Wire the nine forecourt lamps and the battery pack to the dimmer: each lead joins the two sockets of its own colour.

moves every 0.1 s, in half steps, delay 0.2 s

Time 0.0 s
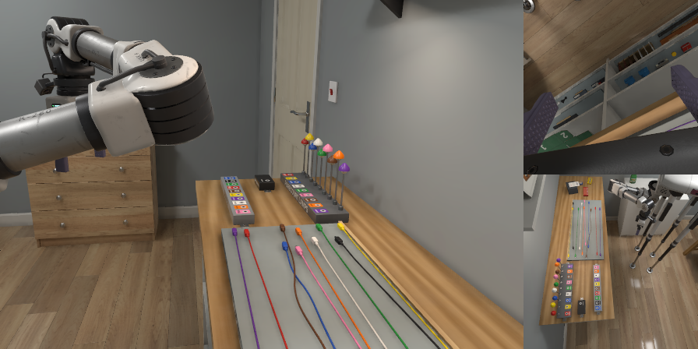C516 R414549438500600501517499599110e474511373

hold
B500501500
B499504500
B498508500
B498513500
B497517500
B496521500
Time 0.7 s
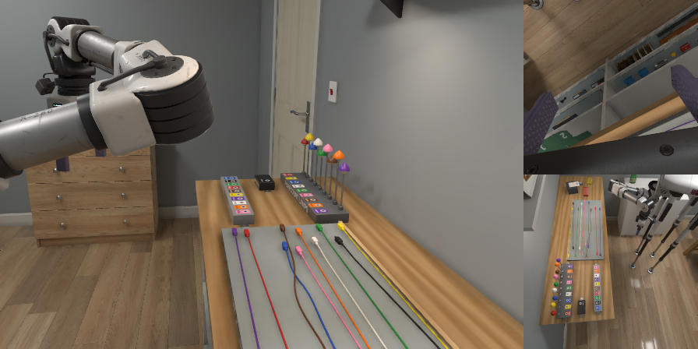C516 R414549440500600501517499599110e474511376

B495524500
B495528500
B495531500
B494534500
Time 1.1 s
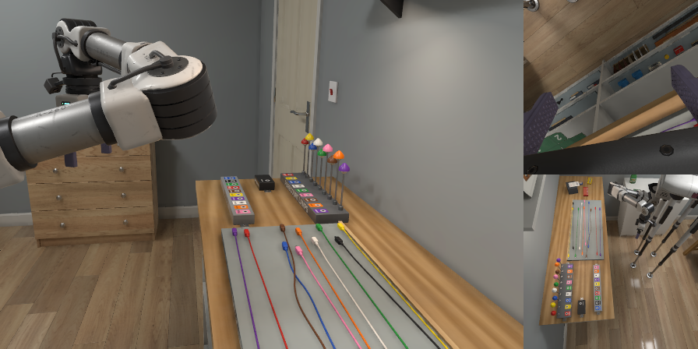C516 R413549449500600501517499599110e474511386

B493537500
B492539499
B492541499
B492543500
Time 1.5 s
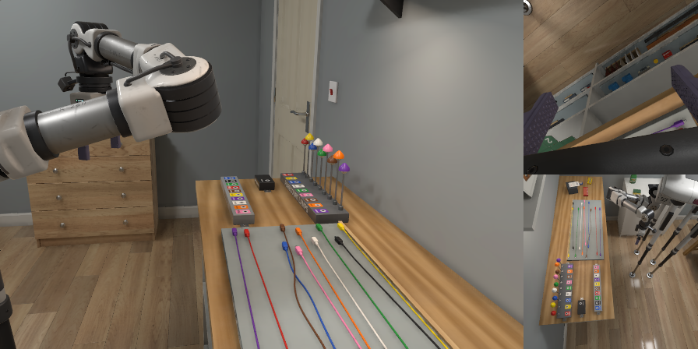C516 R414549464500600501517499599110e474511401

B492544500
B492545500
B492545500
B492545500
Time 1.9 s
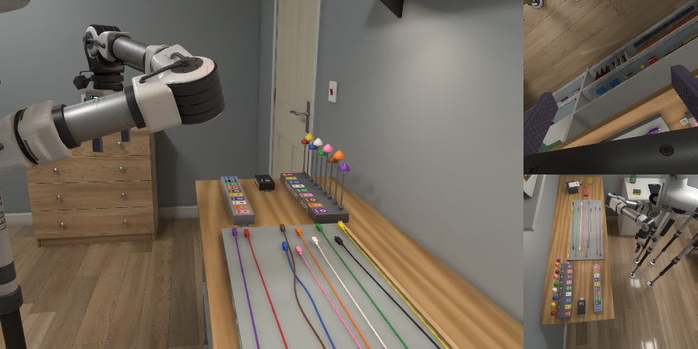C516 R414549483500600501517499598110e474511420

B492545500
B492544500
B492543500
B492541500
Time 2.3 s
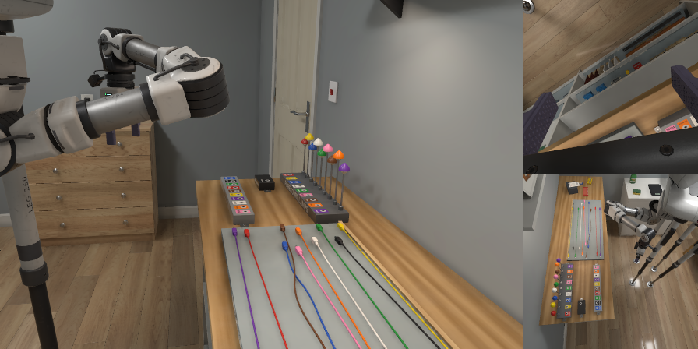C516 R414549502500600501517499598110e474511440

B493540499
B493537499
B494535500
B494532500
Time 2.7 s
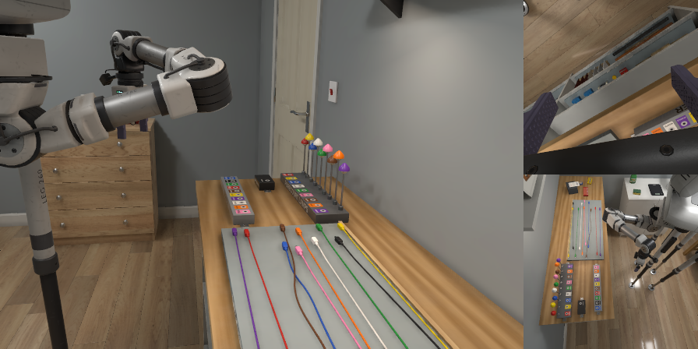C516 R414549520500600501518499598110e474511457

B495529500
B495525500
B496521500
B497517500
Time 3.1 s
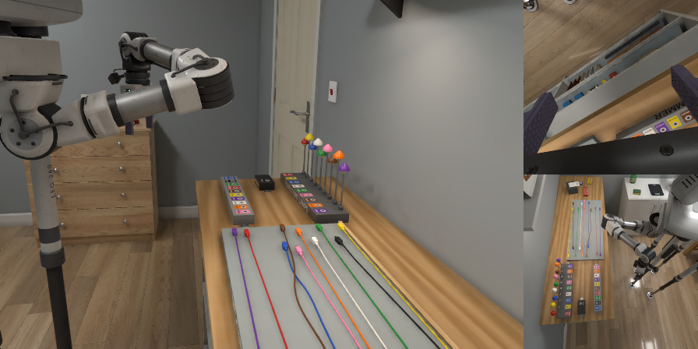C516 R414549534500600501517500598110e474511470

B497513500
B498510500
hold
hold
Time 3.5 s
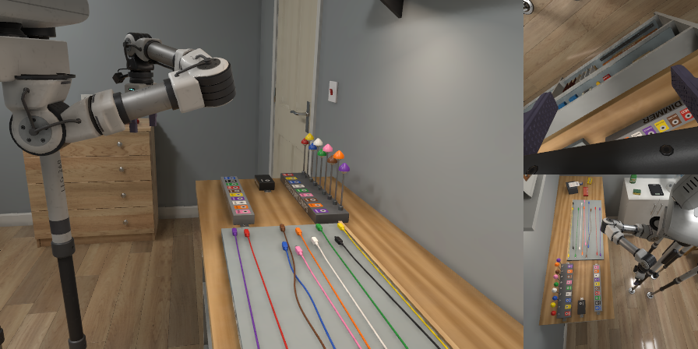C516 R414549541500600501517500598110e474511476

hold
hold
hold
hold
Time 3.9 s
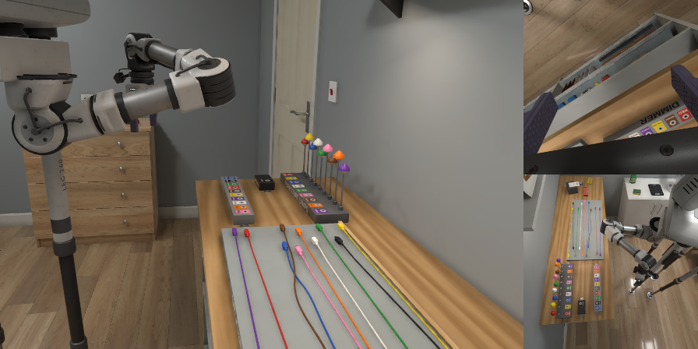C516 R414549541500600501518499598110e474511476

hold
R506500495500510497460
R514500488498524496460
R528500476498546493460
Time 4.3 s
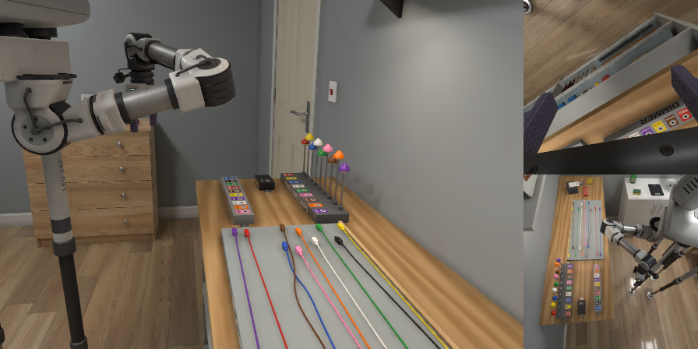C516 R414549541500600501518499598110e474511475

R539500464496566489460
R548498456492582487460
R553498452491590486460
R554498450487592488460
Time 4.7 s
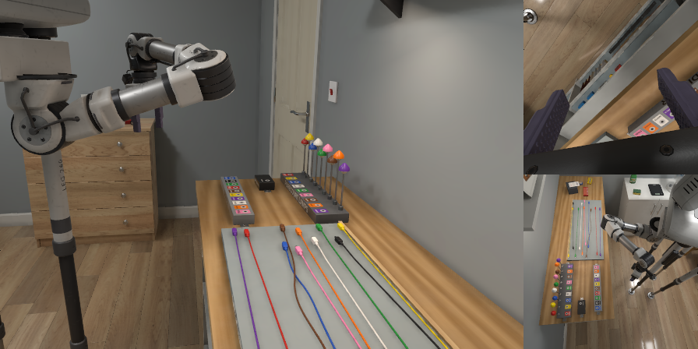C516 R420549535505600497554500584072e473503466

R554500450484592491460
R553500452485592494465e485470447
R554500450484592495500e498502452
R554500450481594499500e502512450
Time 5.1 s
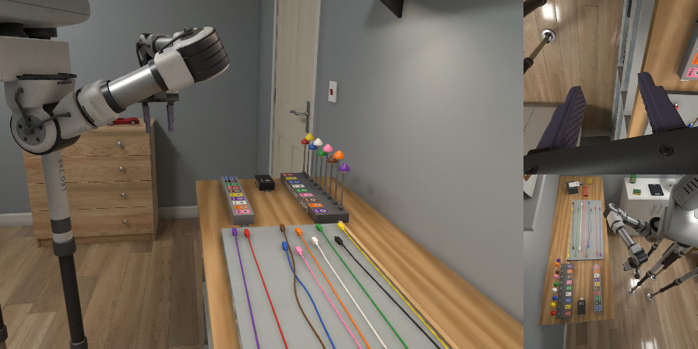C516 R432549525506598482595500532037e470495453

R554500450482592501500
R554500450484592505500
R553500452485592507500e483496428
R554500450486592509500e495526426
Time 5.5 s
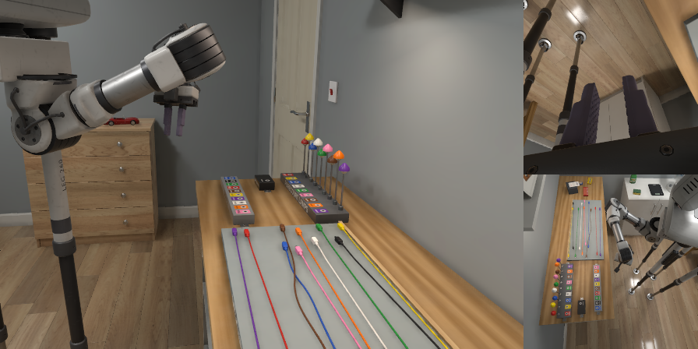C516 R443549514489595471594500465024e469495441

R554500450487592511500e491530421
R554502450491592513500e476514415
R553502452494592515500
R553500452495592516500
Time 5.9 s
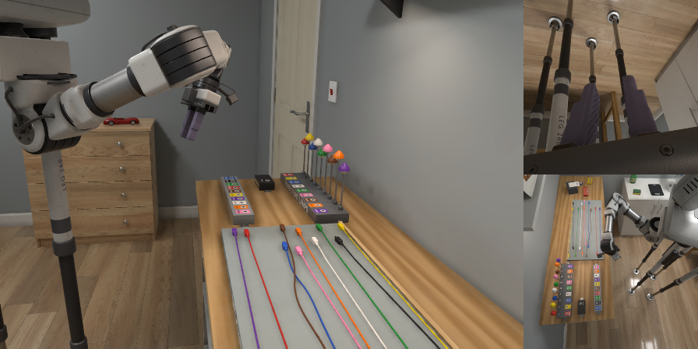C516 R455549504463590479550500413024e465499424

R554502450498592516500e460534406
R554512450501592516500e455548402
R551526451505592516500
R551548451507592515500
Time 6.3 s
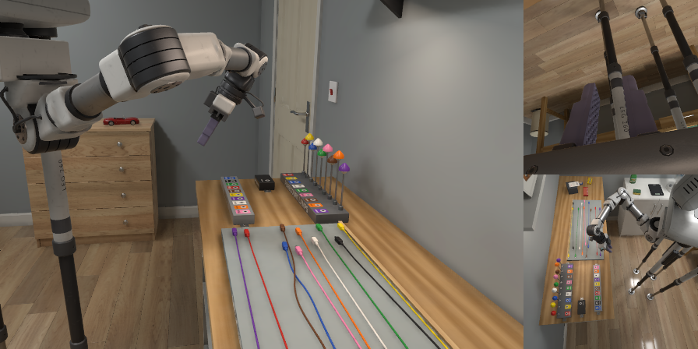C516 R466549494447584509484500401024e456505404

R553570452511592513500
R553590452512590511500
R550598455513586509500
R540600462511572506500
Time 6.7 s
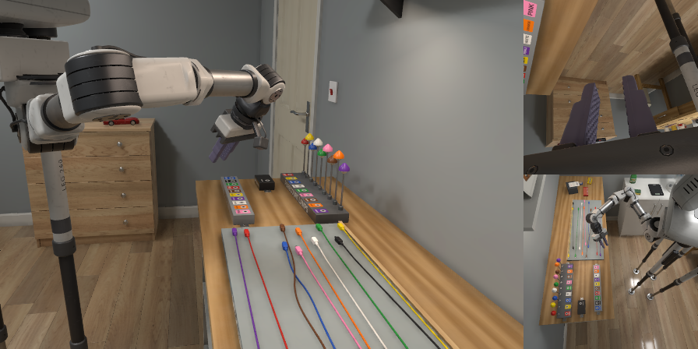C516 R478561483458577548425500434024e440513385

R529598471509554502500
R517592483504532501500
R508582493501514498500
R503560500
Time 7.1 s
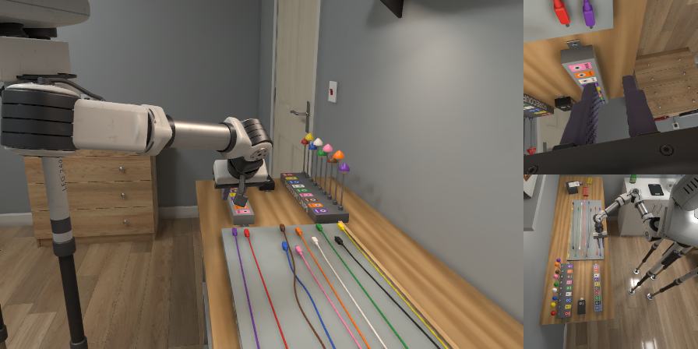C516 R486582476483571569403500476024e429523377

R500536500
R500516500
hold
hold
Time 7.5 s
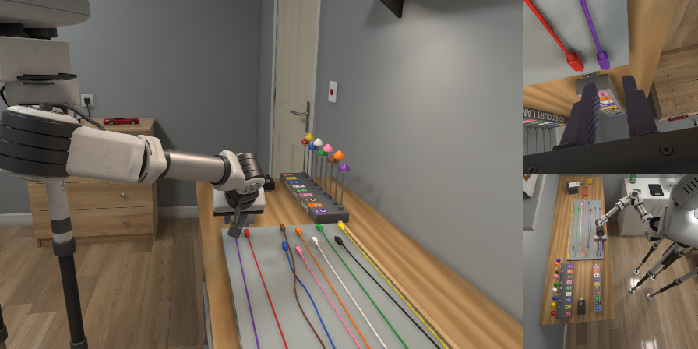C516 R486593476486571569402501479024e430527377

R500500500
R499502502
R500506510500502500500
R500512520500504500500
R499524529500504500500
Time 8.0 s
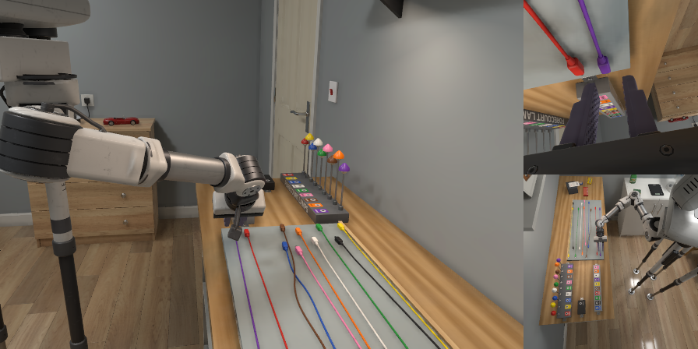C516 R486594476486571569402501480024e430527377

R497532528502504501500e515518506
R497528518e511522506
R500518507500502500500e503512500
R500510500
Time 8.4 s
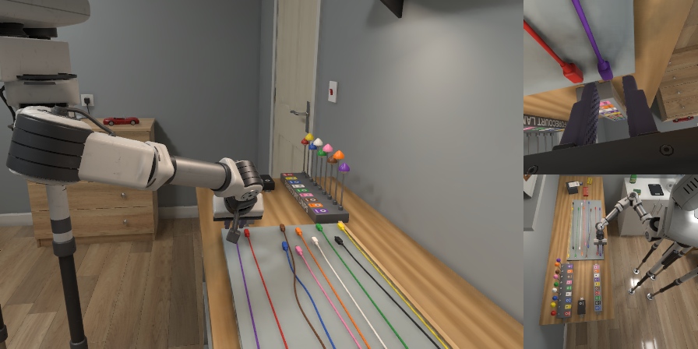C516 R486599481488570570402500482024e433530378

hold
hold
R500498500500500500476
R500498500
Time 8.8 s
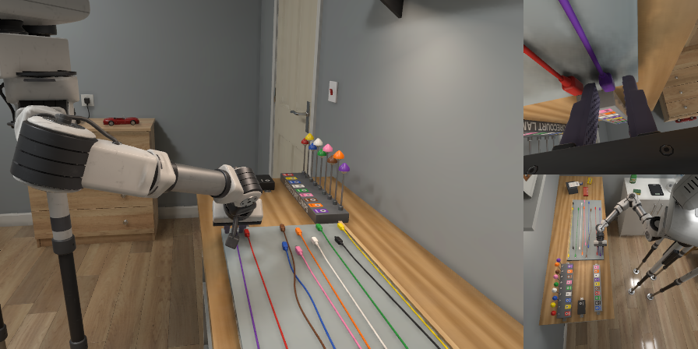C516 R486601482488570570401500483024e434531378

hold
hold
hold
hold
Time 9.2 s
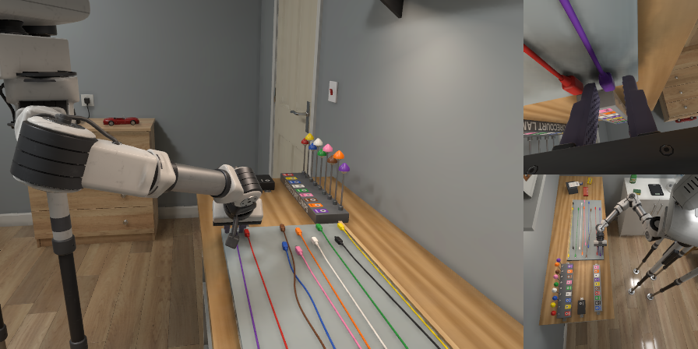C516 R486601482488570570401500483017e434531378

hold
hold
R500486500
R500468500
R502440501498498499500
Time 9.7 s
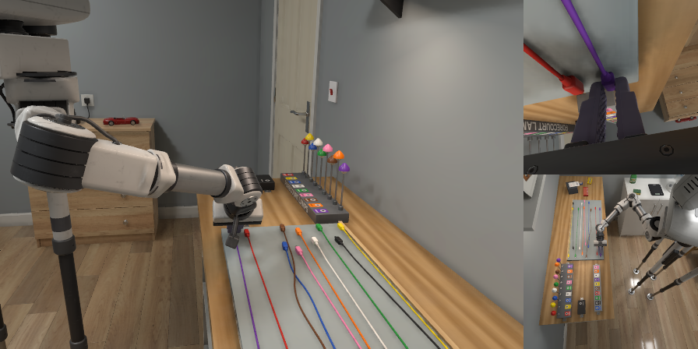C516 R486600482488570570401500483011e433530378

R506418502496496499500
R517420510487488498500
R532436521479476495500
R550462530467462488500
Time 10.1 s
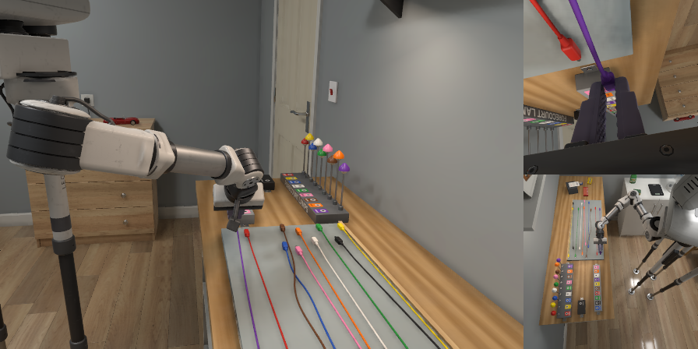C516 R487587482487572568402500481011e435520380

R562484538457454484500
R568496543454450478500
R570500544454448471500e586460623
R571500542458446466500e571486609
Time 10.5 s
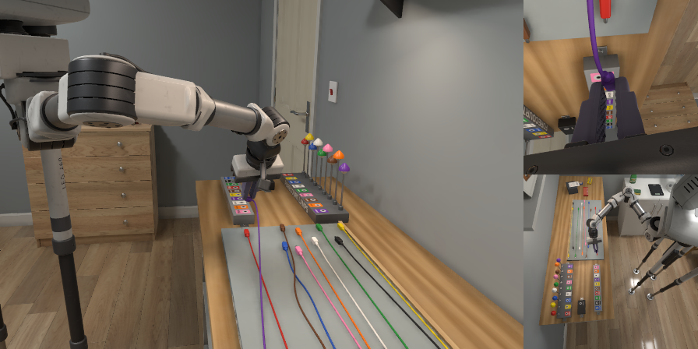C516 R497580489478588542411500454011e455507401

R571500542460446463500e557496602
R571502542464448458500e546506589
R571502542469448455500e533500577
R571502542474446451500e524506558
